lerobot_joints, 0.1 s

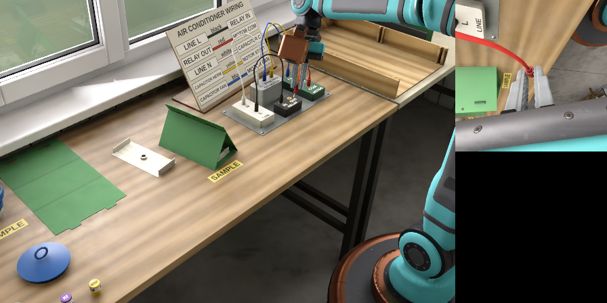R joints 18 -6 112 20 89 -129, 533 -70 164, -13 41 -90, -95 -30 0, 10. Base. Camera -52 1072 885, 47 -65 -60, -81 -58 0
{"j1.pos": 17.8, "j2.pos": -5.9, "j3.pos": 111.9, "j4.pos": 20.5, "j5.pos": 89.2, "j6.pos": -128.6, "grip.pos": 9, "forward.pos": 0.0, "left.pos": 0.0, "turn_left.pos": 0.0}

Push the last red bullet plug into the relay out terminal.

{"j1.pos": 15.1, "j2.pos": -8.3, "j3.pos": 104.6, "j4.pos": 7.3, "j5.pos": 89.6, "j6.pos": -130.2, "grip.pos": 0, "forward.pos": 0.1, "left.pos": -0.1, "turn_left.pos": 0.0}
